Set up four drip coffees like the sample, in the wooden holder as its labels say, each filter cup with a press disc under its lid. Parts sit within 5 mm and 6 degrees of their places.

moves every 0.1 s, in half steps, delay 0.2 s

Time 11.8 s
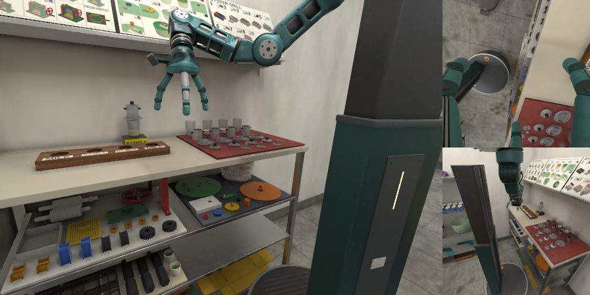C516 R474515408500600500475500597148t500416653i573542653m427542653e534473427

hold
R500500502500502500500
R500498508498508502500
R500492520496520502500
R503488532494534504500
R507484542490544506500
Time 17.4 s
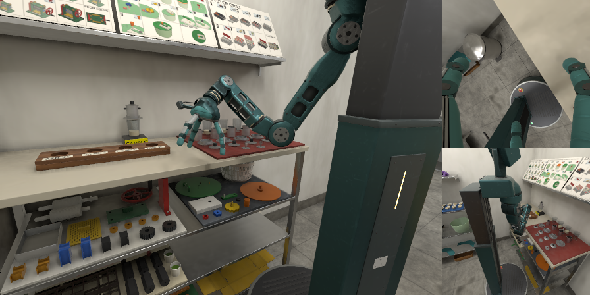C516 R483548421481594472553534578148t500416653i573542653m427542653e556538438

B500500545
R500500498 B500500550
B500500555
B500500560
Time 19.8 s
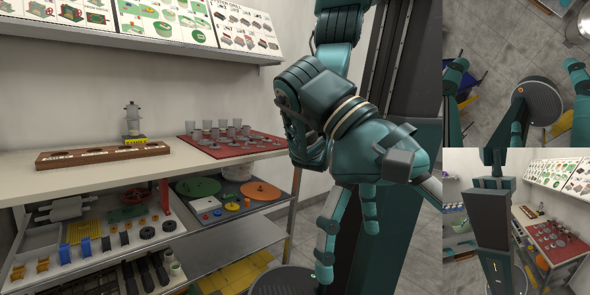C516 R556548302522594473441534573148t500416653i573542653m427542653e560538377

B500500565
B500500561
B500500557
B500500552
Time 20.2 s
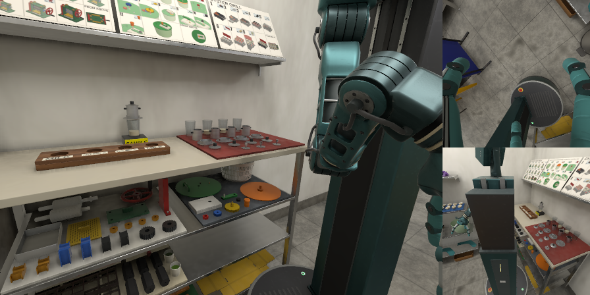C516 R580548295527594479427534559148t500416653i573542653m427542653e568538369

R498500500 B500500547
B500500541
B500500536
B500500531
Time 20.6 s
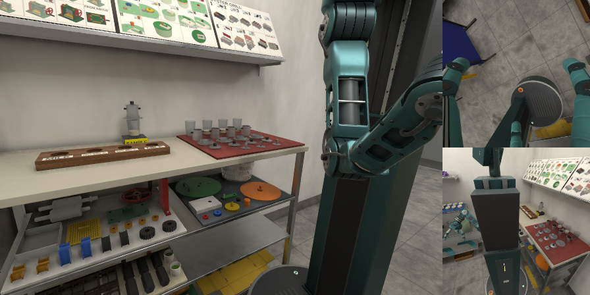C516 R598548294530594483418534546148t500416653i573542653m427542653e575538365

B500500525
B500500519
B500500512
R498500500 B500500507
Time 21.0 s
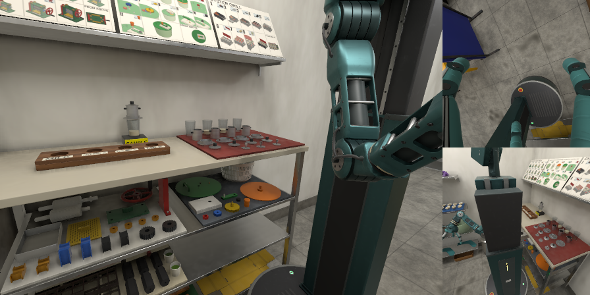C516 R609548294531594486414534538148t500416653i573542653m427542653e579538363

B503500502
B511500500
B524500499
B536500499
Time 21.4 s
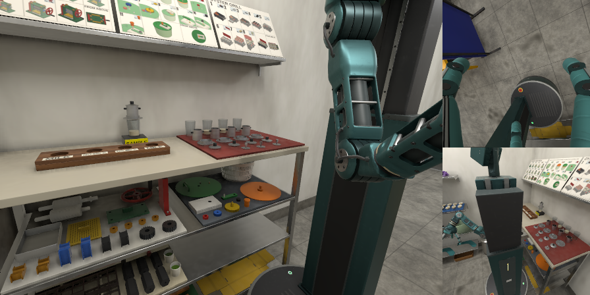C516 R612548294532594487413534536148t500416653i573542653m427542653e580538362

B546500499
B555500499
B561500500
B564500500
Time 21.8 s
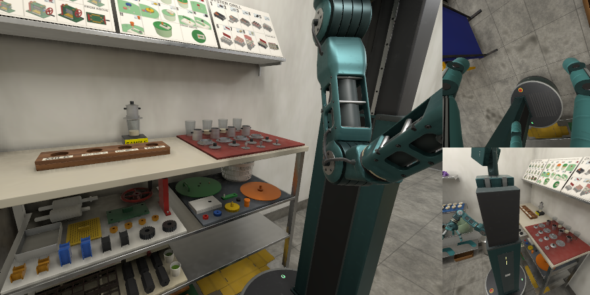C516 R600548287531594487413534536148t500416653i573542653m427542653e568538355

B564500499
B562500499
B557500500
B551500500
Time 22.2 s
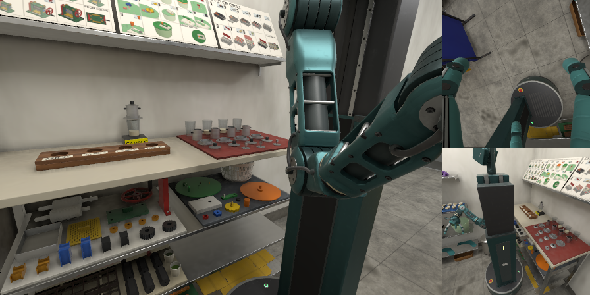C516 R575548274532594487413534536148t500416653i573542653m427542653e544538342

B542500500
B530500500
B518500500
B507500498
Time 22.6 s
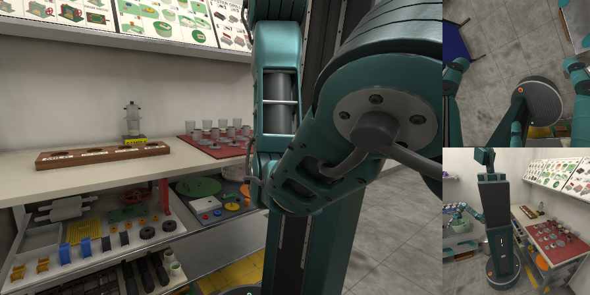C516 R555548263532594487413535536148t500416653i573542653m427542653e524538331

B501500492
B499500481
B499500468
R494500500 B500500457
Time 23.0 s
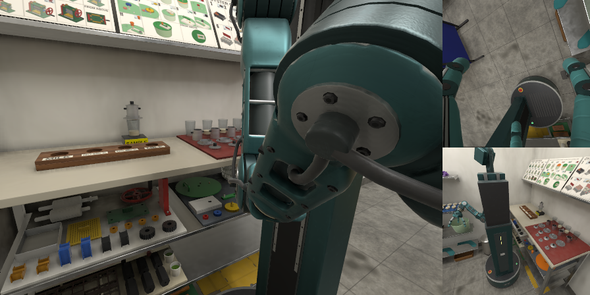C516 R551548261532594487414534537148t500416653i573542653m427542653e520538329

B500500447
B500500438
B500500432
B500500426
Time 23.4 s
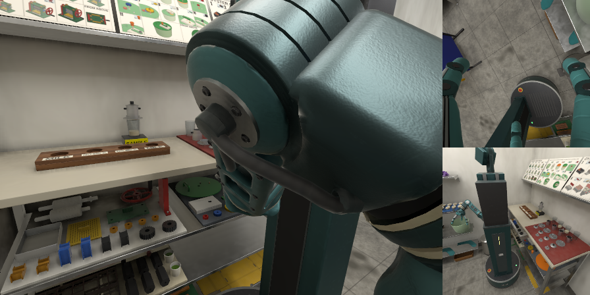C516 R536548260530594483419534547148t500416653i573542653m427542653e514538332

R498500500 B500500423
B500500422
B500500423
B500500426
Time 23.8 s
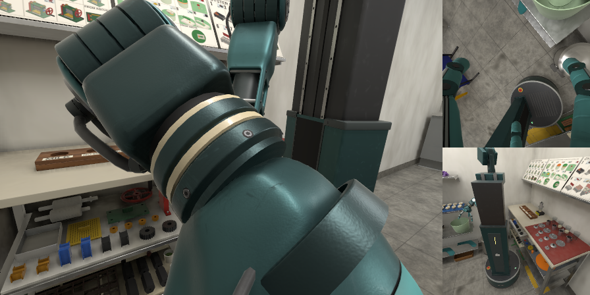C516 R511548264525594477431534564148t500416653i573542653m427542653e505538338

B500500431
B500500437
B500500444
B500500454
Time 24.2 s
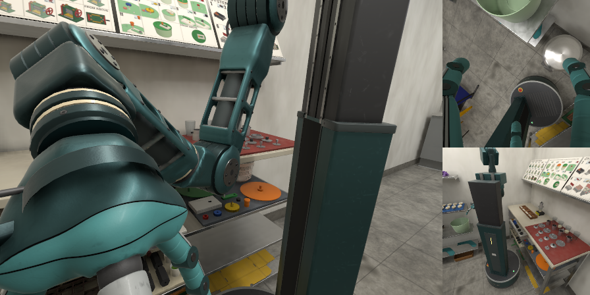C516 R487548273520594472447534577148t500416653i573542653m427542653e497538347

R502500500 B500500465
B500500477
R502500498 B500500489
R502500498
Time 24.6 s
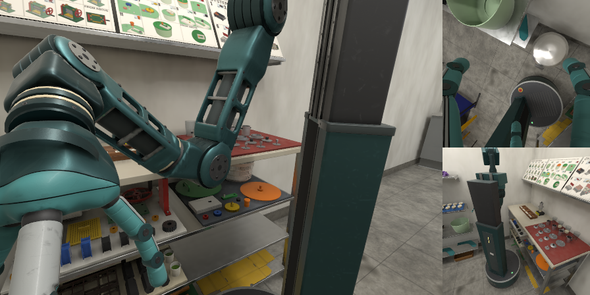C516 R472548282515594469459535584148t500416653i573542653m427542653e493538353

hold
hold
hold
R490498520500506500500t500501500i499500500m501500500
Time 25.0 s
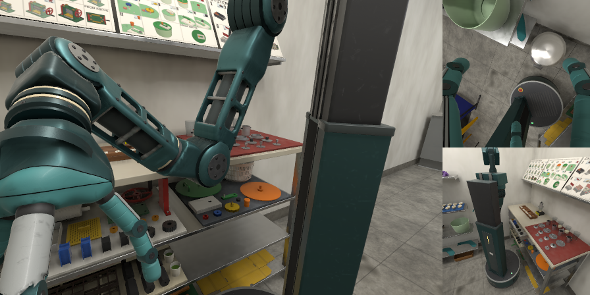C516 R471548283515594469460534585148t500416653i573542653m427542653e493538354

R481498540500512500500t500507500i494497500m506497500
R473496558500518500500t500512500i490494500m510494500
R467496573500522500500t500511500i490494500m510494500
R462496587502528500500t500508500i491495500m509495500
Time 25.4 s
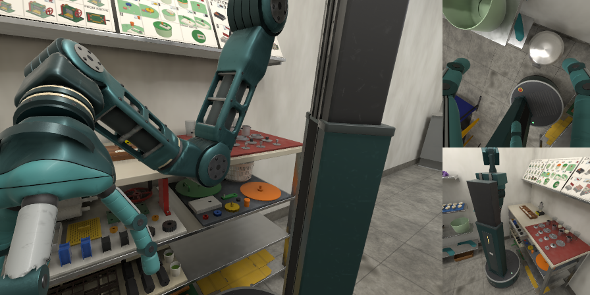C516 R469547287513594468464534587147t500418653i571541653m429541653e493539357

R458494597502530500500t500506500i491495500m509495500
R458494601502532500500t500505500i491495500m509495500
R460494603502532500500t500505500i491495500m509495500
R462494605502534500500t500507500i491495500m509495500
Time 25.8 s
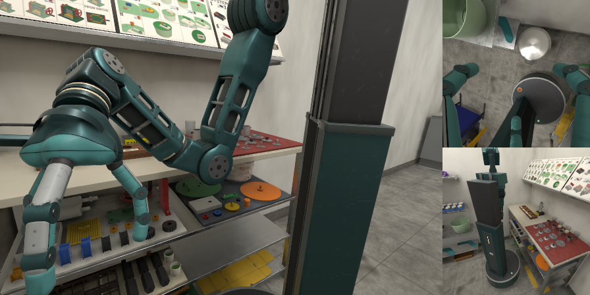C516 R460546305507594466482534592119t500431653i558534653m442534653e496542366

R464494605504534500500t500508500i490494500m510494500
R466494605504534500500t500508500i490494500m510494500
R468494607504534500500t500508500i490494500m510494500
R470494607502534500500t500508500i496498500m504498500
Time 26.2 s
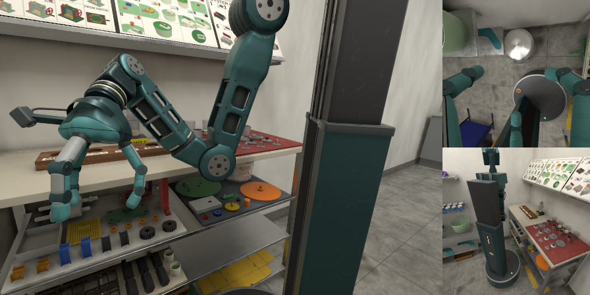C516 R452545327498594466506534594097t500439653i547527653m453527653e498544375

R472494607502534500500t500508500i496498500m504498500
R474494608502534500500t500509500
R476494608504534500500t500501499i496498499m504498499
R480494608504536500500t500505499i491495498m509495498
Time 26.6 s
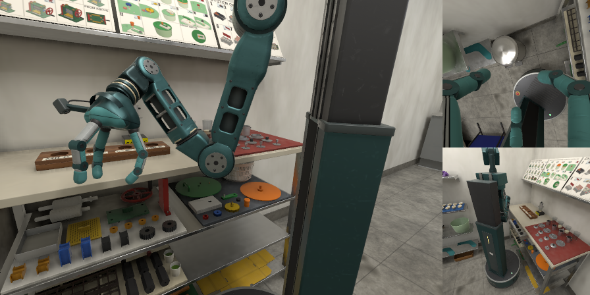C516 R445543351490594468529533590078t500449653i540523653m460523653e500544382

R482492608504536498500t500504500i499500500m501500500
R484492610502536498500t500506500i496498500m504498500
R488494612502536500500t500502501i504502501m496502501
R492494612504536500500
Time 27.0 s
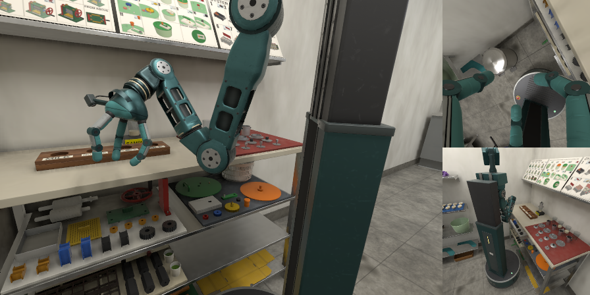C516 R441542374483595473552532579065t500455652i533519652m467519652e499544389

R494492612504536498500t500499500
R498492610502536498500
R500494610502536500500
R504494612502538500500
